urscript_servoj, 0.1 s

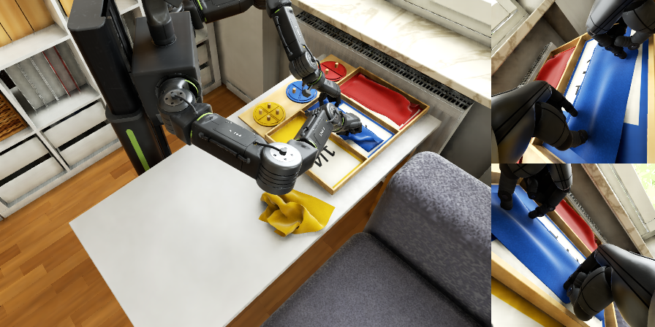R joints 92 50 -110 106 42 -39 52, 583 -165 20, 22 -4 -98, 86 48 17, 0, tips 17 37 68, 15 39 104, 5 37 63, -8 34 56, -19 32 50. L joints 101 12 -118 95 54 -57 92, 557 -36 23, 5 -1 -100, -98 17 -5, 14, tips 12 -21 104, 13 -58 106, 6 -37 62, -8 -34 56, -18 -32 50. Torso joints 513. Base. Camera 182 -872 926, 4 58 -81, 99 -14 -5
servoj([1.6059, 0.8784, -1.9190, 1.8511, 0.7408, -0.6765, 0.9034]) # right
rq_move(255) # right
set_thumb([0.017, 0.037, 0.068]) # right
set_index([0.015, 0.039, 0.104]) # right
set_middle([0.005, 0.037, 0.063]) # right
set_ring([-0.008, 0.034, 0.056]) # right
set_little([-0.019, 0.032, 0.050]) # right
servoj([1.7652, 0.2081, -2.0542, 1.6617, 0.9450, -0.9923, 1.6010]) # left
rq_move(212) # left
set_thumb([0.012, -0.021, 0.104]) # left
set_index([0.013, -0.058, 0.106]) # left
set_middle([0.006, -0.037, 0.062]) # left
set_ring([-0.008, -0.034, 0.056]) # left
set_little([-0.018, -0.032, 0.050]) # left
set_torso([0.513])
set_base([0.000, 0.000, 0.0000])

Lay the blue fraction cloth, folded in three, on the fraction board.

servoj([1.6226, 0.8835, -1.9436, 1.8189, 0.7690, -0.6389, 0.8743]) # right
set_index([0.015, 0.040, 0.105]) # right
set_middle([0.005, 0.036, 0.063]) # right
set_little([-0.018, 0.032, 0.051]) # right
servoj([1.7599, 0.2069, -2.0571, 1.6592, 0.9367, -0.9908, 1.6058]) # left
rq_move(205) # left
set_thumb([0.012, -0.019, 0.105]) # left
set_ring([-0.008, -0.034, 0.055]) # left
set_little([-0.018, -0.033, 0.050]) # left
set_base([0.000, 0.000, 0.0003])
